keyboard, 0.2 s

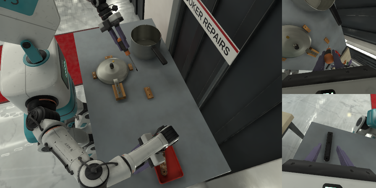R -12 893 160, -52 82 -24, -43 0 90, 66. L -72 735 727, 48 69 -54, 77 -62 -10, 29. Base. Camera 971, 2 86 51, 100 -2 0

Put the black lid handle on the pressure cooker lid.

R> a7 f22 s5 x6 L> x10
